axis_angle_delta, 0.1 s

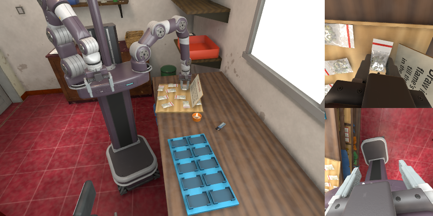R 261 -97 324, 0 0 -100, 0 -100 0, 94. L 26 542 29, 1 0 -100, 60 80 0, 38. Base. Camera 1075 -141 785, -72 33 -61, 44 90 -4

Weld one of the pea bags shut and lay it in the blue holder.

right position: 0.0 0.0 0.0; rotation: 0.97 0.22 -0.05 0.1
left position: 0.7 -0.6 2.0; rotation: 0.06 0.11 -0.99 3.5; gripper: 3.2
base: 0.0 0.0 0.0
